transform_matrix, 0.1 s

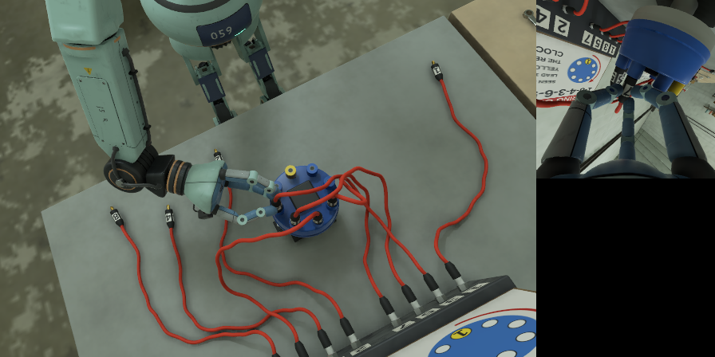R 577 -108 164, 63 75 -19, -75 66 9, 14, tips 0 -13 148, 10 11 147, -11 12 147. Base. Camera 762 -129 784, -34 5 -94, 44 89 -11
matrix: -0.193 -0.749 0.635 0.577 -0.080 0.656 0.750 -0.108 -0.978 0.094 -0.186 0.164; gripper: 0.014; thumb: 0.000 -0.013 0.148; index: 0.010 0.011 0.147; middle: -0.011 0.012 0.147
base: 0.000 0.000 0.000

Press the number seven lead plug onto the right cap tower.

matrix: -0.199 -0.748 0.634 0.577 -0.080 0.657 0.750 -0.108 -0.977 0.099 -0.190 0.154; gripper: 0.000; thumb: 0.000 0.012 0.132; index: 0.004 -0.008 0.139; middle: -0.004 -0.007 0.140
